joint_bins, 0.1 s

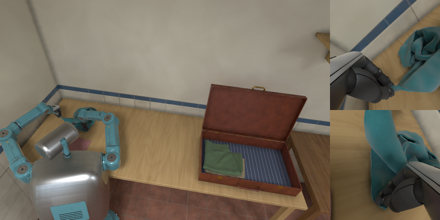R joints 118 5 -115 68 -88 57 -129, 637 -5 20, -23 -6 -97, 94 24 -24, 0, tips 10 52 120, 20 39 121, 4 56 125. L joints 116 37 -91 83 72 -62 39, 698 180 148, 8 -1 -100, -98 20 -8, 0, tips 15 -42 124, 21 -52 126, 5 -41 122. Torso joints 157. Base. Camera -672 -346 1362, 72 -19 -67, -20 -98 5

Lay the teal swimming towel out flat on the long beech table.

129 130 127 134 126 127 132 0 128 128 128 128 128 128 128 128 128 128 128 128 128 128 128 128 0 128 128 128 128 128 128 128 128 128 128 128 128 128
